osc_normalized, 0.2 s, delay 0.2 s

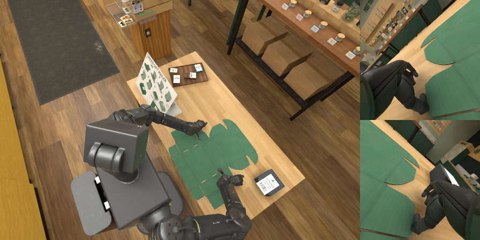R 540 -198 6, 10 -3 -99, 96 -27 11, 28, tips 11 12 90, 13 67 92, 5 37 62, -8 34 56, -18 33 50. L 546 201 6, 10 3 -99, -97 -24 -10, 28, tips 10 -12 90, 13 -68 91, 5 -37 62, -8 -34 56, -18 -33 50. Base. Camera 132 -170 1219, 23 38 -90, 87 -50 1

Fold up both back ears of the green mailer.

[0.001, 0.079, 0.096, 0.000, 0.000, 0.000, 0.29, 0.012, -0.005, -0.002, 0.000, 0.000, 0.000, 0.000, 0.000, 0.000, 0.000, 0.000, 0.000, 0.000, 0.000, 0.000, -0.002, -0.078, 0.099, 0.005, 0.001, -0.004, 0.29, 0.012, 0.007, -0.004, 0.000, 0.000, 0.000, 0.000, 0.000, 0.000, 0.000, 0.000, 0.000, 0.000, 0.000, 0.000, 0.000, 0.000, 0.000]
